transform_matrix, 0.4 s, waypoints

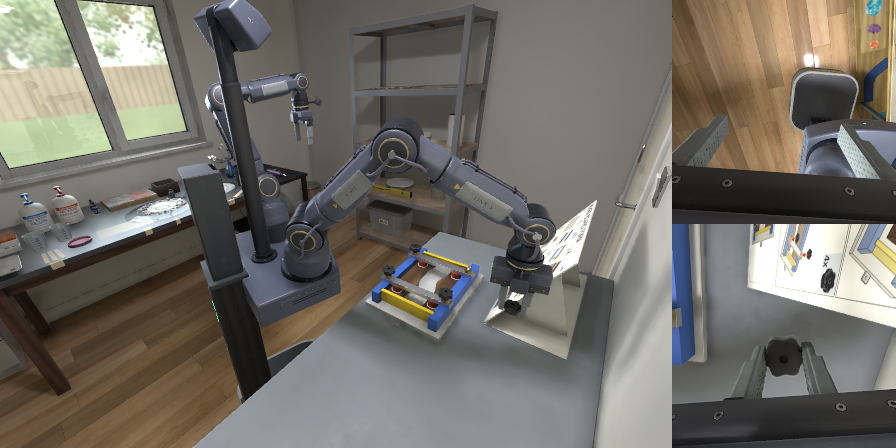R 376 -611 138, 7 2 -100, 49 -87 1, 34. L 311 318 414, 0 0 -100, 0 -100 0, 110. Base. Camera -239 -885 653, 44 78 -44, 85 -52 -6
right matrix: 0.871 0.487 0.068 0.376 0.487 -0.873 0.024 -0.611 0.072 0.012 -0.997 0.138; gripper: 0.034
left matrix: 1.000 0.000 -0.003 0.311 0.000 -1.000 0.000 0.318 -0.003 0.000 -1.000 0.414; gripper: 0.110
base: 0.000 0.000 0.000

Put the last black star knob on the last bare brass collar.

right matrix: 0.444 0.896 0.020 0.400 0.895 -0.445 0.040 -0.540 0.044 0.000 -0.999 0.152; gripper: 0.024
left matrix: 1.000 0.000 -0.002 0.311 0.000 -1.000 -0.002 0.319 -0.002 0.002 -1.000 0.414
